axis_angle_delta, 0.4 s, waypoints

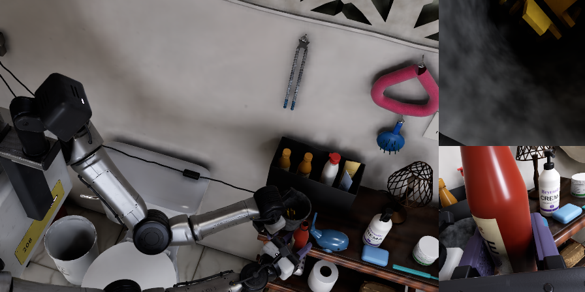R 696 229 1001, 54 84 0, 84 -54 0, 39. L 602 315 864, 8 11 -99, 79 -61 0, 36. Base. Camera 627 -462 2281, -15 58 -80, 95 31 5

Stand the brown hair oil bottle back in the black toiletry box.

right position: 0.0 0.0 0.0; gripper: 0.0
left position: 0.4 -1.3 15.2; rotation: -0.51 0.34 0.79 12.0
base: 0.0 0.0 0.0
